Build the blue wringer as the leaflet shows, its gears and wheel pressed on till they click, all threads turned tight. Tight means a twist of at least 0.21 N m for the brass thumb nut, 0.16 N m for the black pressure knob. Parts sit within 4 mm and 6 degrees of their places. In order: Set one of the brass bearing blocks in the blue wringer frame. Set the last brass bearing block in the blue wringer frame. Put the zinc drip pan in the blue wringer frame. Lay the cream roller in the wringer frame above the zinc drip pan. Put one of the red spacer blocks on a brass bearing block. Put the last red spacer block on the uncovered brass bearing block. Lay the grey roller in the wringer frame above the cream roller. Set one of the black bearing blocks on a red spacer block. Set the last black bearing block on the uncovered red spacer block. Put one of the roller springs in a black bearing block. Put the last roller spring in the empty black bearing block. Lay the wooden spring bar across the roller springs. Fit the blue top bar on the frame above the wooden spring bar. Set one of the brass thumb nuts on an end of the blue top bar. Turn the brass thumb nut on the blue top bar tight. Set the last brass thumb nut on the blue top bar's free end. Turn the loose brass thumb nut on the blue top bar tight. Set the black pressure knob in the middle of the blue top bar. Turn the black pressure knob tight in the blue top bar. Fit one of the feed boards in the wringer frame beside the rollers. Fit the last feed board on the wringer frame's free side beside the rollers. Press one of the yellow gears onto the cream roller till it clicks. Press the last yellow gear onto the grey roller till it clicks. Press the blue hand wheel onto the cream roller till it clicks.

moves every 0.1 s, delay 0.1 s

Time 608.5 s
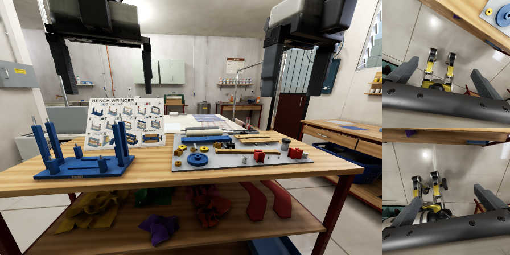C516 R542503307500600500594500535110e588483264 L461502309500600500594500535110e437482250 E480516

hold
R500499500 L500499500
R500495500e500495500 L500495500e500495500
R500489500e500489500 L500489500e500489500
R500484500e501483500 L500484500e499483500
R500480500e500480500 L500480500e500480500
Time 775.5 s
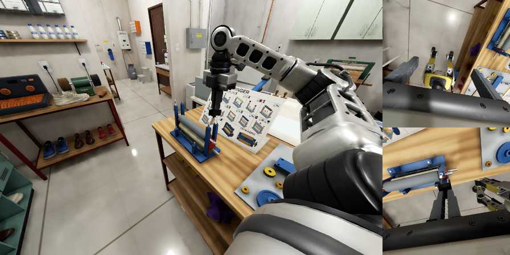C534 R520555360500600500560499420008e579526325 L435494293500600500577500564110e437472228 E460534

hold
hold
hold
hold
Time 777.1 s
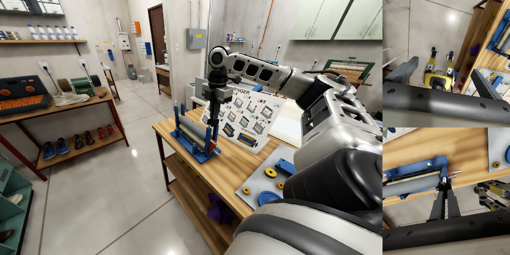C534 R520567362500600500559500420008e579530325 L435494293500600500577500564110e436472229 E460534

R500514500
R500514500
R500517500
R500521500
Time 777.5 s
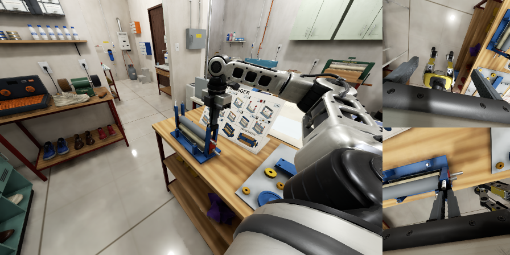C534 R520573362500600500559500420008e580531325 L435494293500600500577500564110e436472229 E460534

R500523500
R500522500
R500518500
R500513500
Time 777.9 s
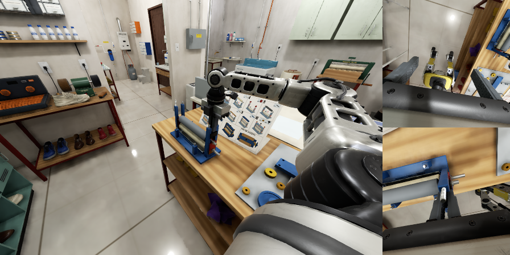C534 R520583362500600500559500420008e581533324 L435494293500600500577500564110e436472229 E460534

R500510500
R500508500
R500508500
R500508500
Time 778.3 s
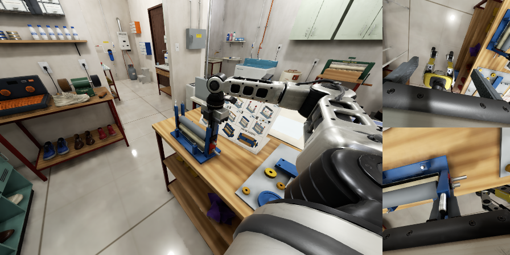C534 R520587362500600500559500420008e581534324 L435494293500600500577500564110e436472229 E460534

hold
hold
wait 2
R500500501500500500511
hold
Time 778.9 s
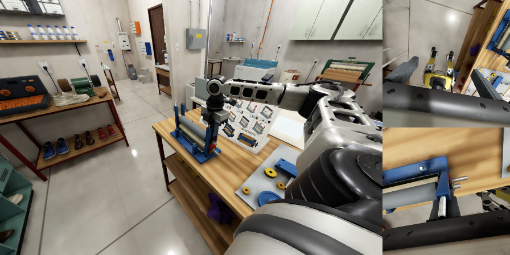C534 R520589362500600500559500420008e581534324 L435494293500600500577500564110e436472229 E460534

R500500500
hold
R500499500
R500492500
R500483500
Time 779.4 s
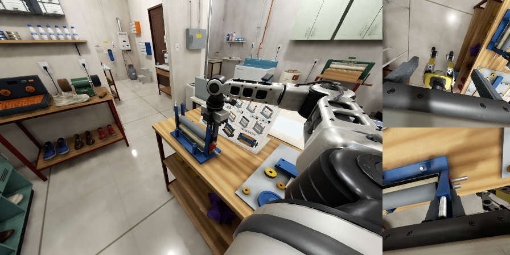C534 R520589362500600500559500420019e581534324 L435494293500600500577500564110e436472229 E460534

R500470500500500501500
R500461500
R500457500
R500459499e494489503
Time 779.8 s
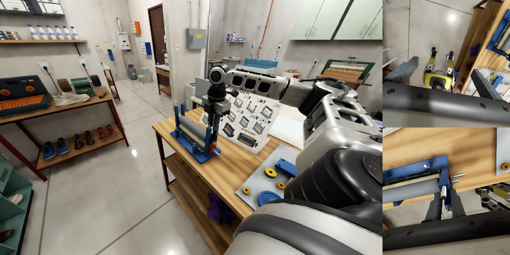C534 R520577362499600500559500420019e581532324 L435494293500600500577500564110e436472229 E460534

R500468499e496490502
R500479500
R500490500
hold
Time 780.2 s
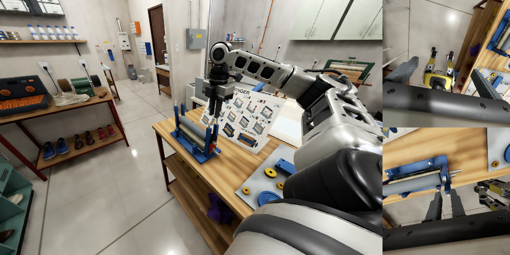C534 R520563362499600500559500420019e579529325 L435494293500600500577500564110e436472229 E460534

R500500500
hold
B499500500
B494500500
B485500500
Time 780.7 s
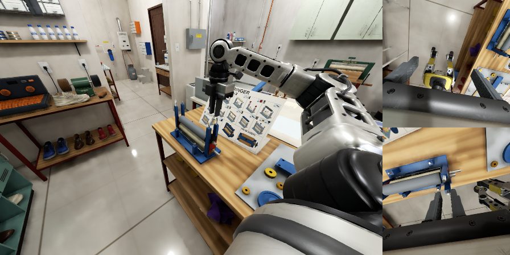C534 R520562362499600500559500420019e579529325 L435494293500600500577500564110e436472229 E460534

B474500500
B463500500
B454500500
B446500500
